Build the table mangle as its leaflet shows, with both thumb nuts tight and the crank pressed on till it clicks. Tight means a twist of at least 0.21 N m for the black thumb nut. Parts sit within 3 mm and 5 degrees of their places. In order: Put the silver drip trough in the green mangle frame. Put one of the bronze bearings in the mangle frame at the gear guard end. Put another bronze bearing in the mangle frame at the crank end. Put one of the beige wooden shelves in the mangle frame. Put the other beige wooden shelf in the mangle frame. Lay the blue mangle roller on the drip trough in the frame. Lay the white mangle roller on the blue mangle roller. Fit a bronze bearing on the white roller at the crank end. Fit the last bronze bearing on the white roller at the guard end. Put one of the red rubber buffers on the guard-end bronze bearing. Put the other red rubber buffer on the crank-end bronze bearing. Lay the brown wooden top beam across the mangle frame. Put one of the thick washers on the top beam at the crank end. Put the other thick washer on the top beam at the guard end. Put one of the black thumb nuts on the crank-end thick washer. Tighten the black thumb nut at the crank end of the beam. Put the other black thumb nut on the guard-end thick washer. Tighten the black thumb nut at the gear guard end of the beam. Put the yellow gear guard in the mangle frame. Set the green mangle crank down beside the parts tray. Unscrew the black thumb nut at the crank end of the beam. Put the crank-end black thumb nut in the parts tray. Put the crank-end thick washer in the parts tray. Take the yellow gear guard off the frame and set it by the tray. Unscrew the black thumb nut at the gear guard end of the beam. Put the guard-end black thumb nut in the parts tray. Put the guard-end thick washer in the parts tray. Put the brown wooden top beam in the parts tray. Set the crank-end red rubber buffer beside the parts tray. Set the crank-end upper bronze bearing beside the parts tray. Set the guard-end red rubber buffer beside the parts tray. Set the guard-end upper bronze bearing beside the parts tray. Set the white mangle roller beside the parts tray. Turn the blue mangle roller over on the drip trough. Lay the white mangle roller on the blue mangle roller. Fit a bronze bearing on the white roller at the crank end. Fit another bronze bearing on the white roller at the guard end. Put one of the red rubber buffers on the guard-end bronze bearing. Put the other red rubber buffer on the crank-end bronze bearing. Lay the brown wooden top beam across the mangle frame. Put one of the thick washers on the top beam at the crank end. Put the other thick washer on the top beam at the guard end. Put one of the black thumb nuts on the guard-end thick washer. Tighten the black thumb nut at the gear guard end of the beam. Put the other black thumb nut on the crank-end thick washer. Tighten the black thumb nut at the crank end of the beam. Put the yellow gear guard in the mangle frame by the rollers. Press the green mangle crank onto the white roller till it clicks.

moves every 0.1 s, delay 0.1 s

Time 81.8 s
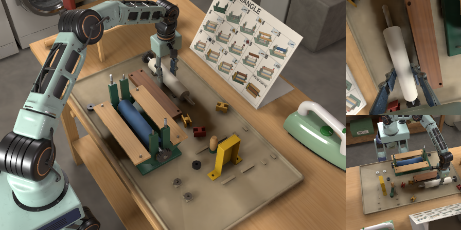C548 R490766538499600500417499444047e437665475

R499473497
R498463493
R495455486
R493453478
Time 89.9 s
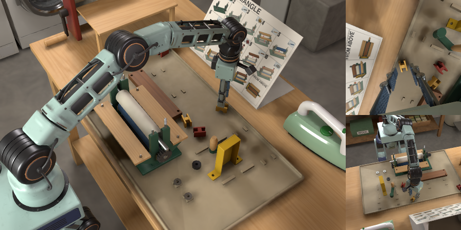C548 R540759502499600500469499405042e468669457

R500506500
R500513500
R500515501
R501512501
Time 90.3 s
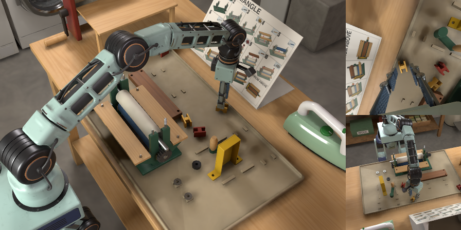C548 R540763502499600500469499405042e468671457

R501508500
R500506499
R500503500
hold
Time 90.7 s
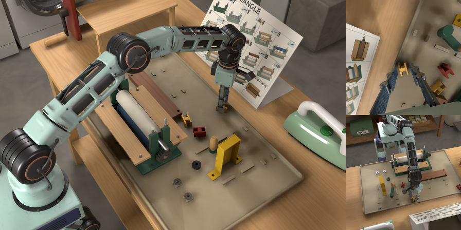C548 R540766502499600500469499405042e469672458

R500500500
hold
R500500500500500499460
R500500500500500499460
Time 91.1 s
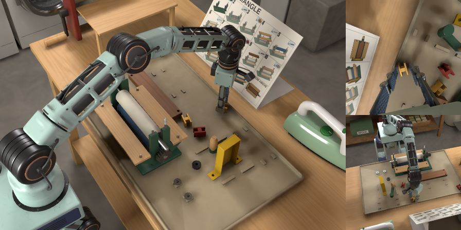C548 R540766502499600500469500405042e468672458

R500500500500500500460
R500500500500500500464
hold
R500501500
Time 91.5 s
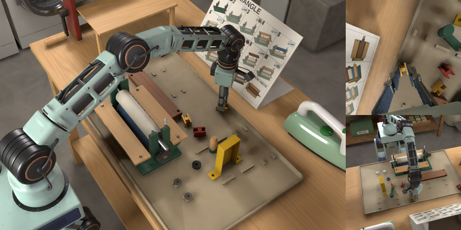C548 R540766502500600500469500405025e468672458

R500497500
R500491500
R500480499500498500500
R499469498500495500500
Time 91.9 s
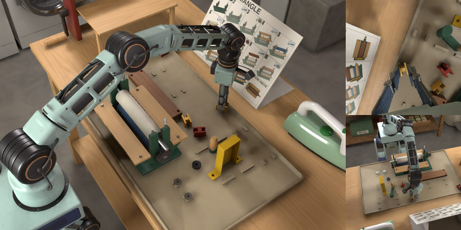C548 R540760502500600500471500404025e468670457

R495459495500491500500
R490453490500489500500
R485452484500488501500
R480454478500487501500
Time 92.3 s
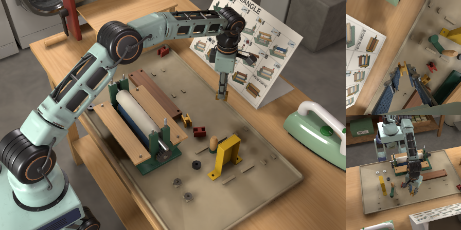C548 R536743498500600500485500401025e463657452

R476460473499487501500e473459482
R472463470499487500500
R470466469499487501500
R471466468499487501500
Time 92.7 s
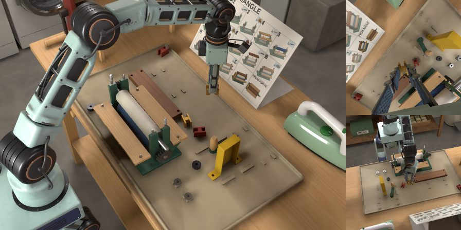C548 R525726485500600500505500400025e450638442

R471466468499487501500
R471467468499487501500
R470466468499486501500
R470466468499487501500
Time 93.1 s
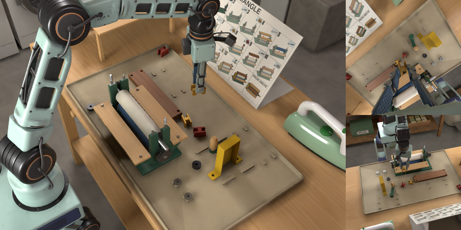C548 R513712471500600500525500403025e437625429

R471466468499487501500
R471466468499487501500
R470466468499487501500
R470467468499487501500
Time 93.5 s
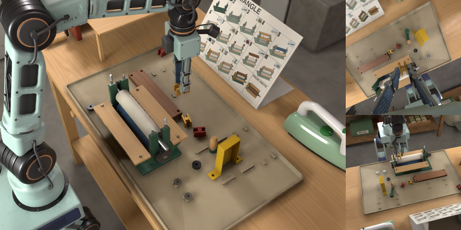C548 R500697458500600500544500410025e424618414

R470477468500488501500
R471494468500491501500
R477516474499494501500
R488538486
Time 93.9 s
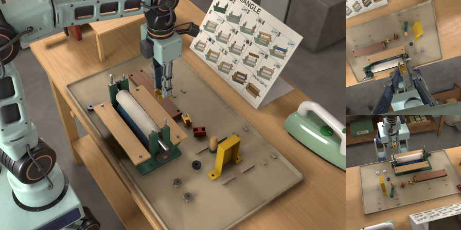C548 R488694445500600501556501417025e412616400

R497550496
R500550500
R500540500
R500531499
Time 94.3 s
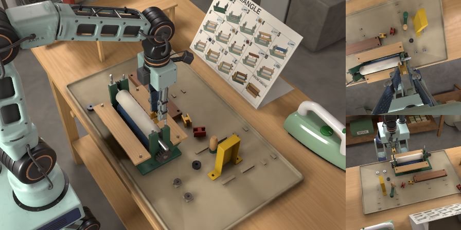C548 R487715443499600499556500417025e415616403

R500522500
R500513500
R500506500
R500503500
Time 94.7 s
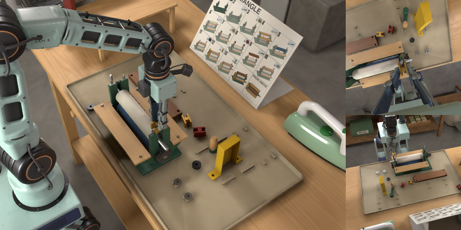C548 R487722443499600500556500417025e416616405

hold
hold
R500500500
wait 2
R500501500
R500502500
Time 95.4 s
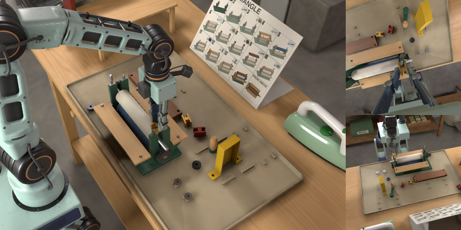C548 R487723443499600500556500417025e417616405

R500504500
R500505500
R501505500500499499500
R500505500
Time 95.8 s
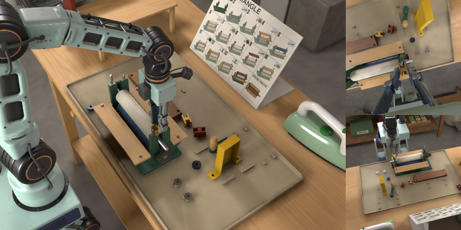C548 R487725443500600500557500418025e417616406

R500505500
R500505500
R500504500
R500503500
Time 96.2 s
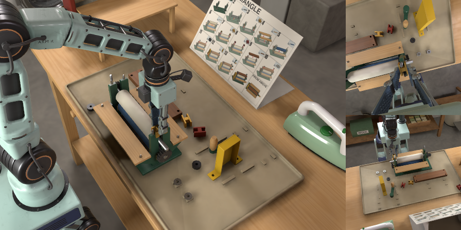C548 R487727443500600500557500418025e418617407

R500502500
hold
hold
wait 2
R500505500
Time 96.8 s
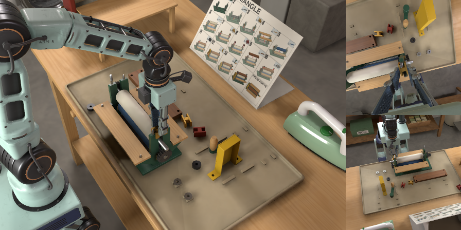C548 R487727443500600500557500418025e418617407

R500511500
R500514500
R500513500
R500510500
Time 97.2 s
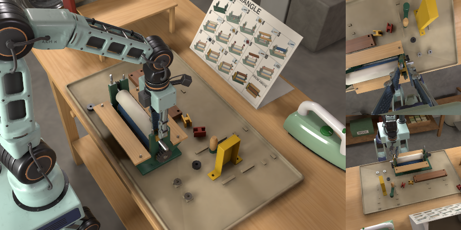C548 R487733443500600500557500418025e420617409

R500507500
hold
R500502500500500500515
R500501500500500500507
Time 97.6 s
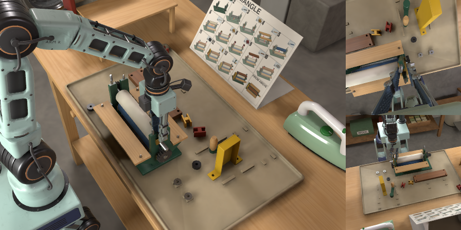C548 R487735443500600500557500418027e421617410

hold
hold
R500499500
R500490500
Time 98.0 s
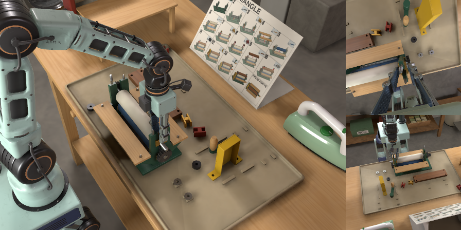C548 R487735443500600500557500418032e421617410

R500479500500499500500
R500467501500495500500
R502459503500491500510
R506460511500486500500
